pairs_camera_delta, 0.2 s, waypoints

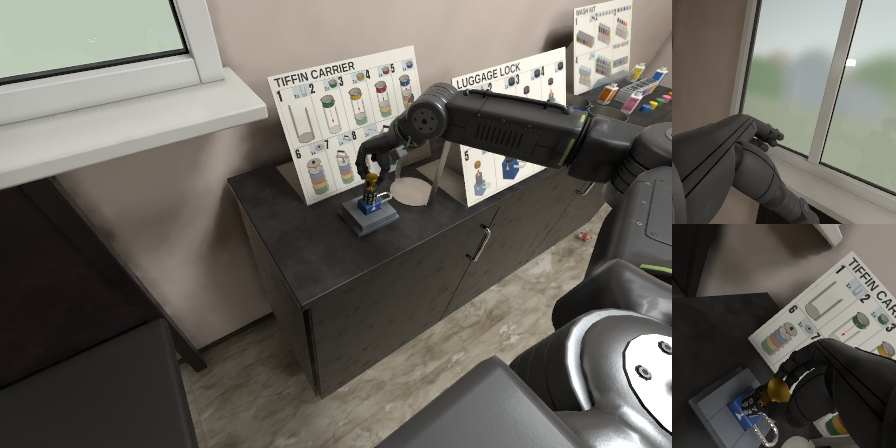R 78 -101 658, 0 69 72, -73 -50 47, 22, tips 13 22 104, 20 56 105, 5 55 105, -8 36 47, -18 35 42. L -456 17 -20, -9 -32 94, 94 30 19, 81, tips 13 10 103, 18 -89 104, 3 -89 105, -11 -90 102, -24 -88 86. Base. Head -32 46. Camera 525, 0 -69 -72

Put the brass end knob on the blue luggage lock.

R: position x=+0 y=+1 z=+2 rotation rx=-0.1 ry=-0.5 rz=-0.6 grip=-15 thumb thumb_x=+2 thumb_y=+17 thumb_z=-5 index index_x=-1 index_y=-9 index_z=-3 middle middle_x=+0 middle_y=-7 middle_z=-2 ring ring_x=+0 ring_y=-1 ring_z=+0 little little_x=+0 little_y=+0 little_z=+0 | L: position x=+1 y=+0 z=-1 | base forward=+0 left=+0 turn_left=+0.0 | head pan=+0.1 tilt=+0.0
